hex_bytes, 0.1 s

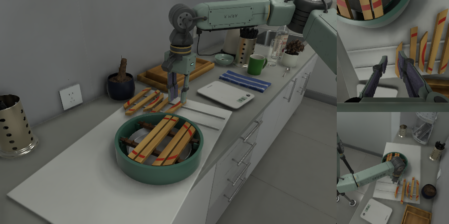R 42 387 699, 0 100 -1, -83 1 56, 27. Base. Camera 467, 1 54 84, 100 -2 0

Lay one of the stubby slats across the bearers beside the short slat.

79D8398218017F980EC60800800800
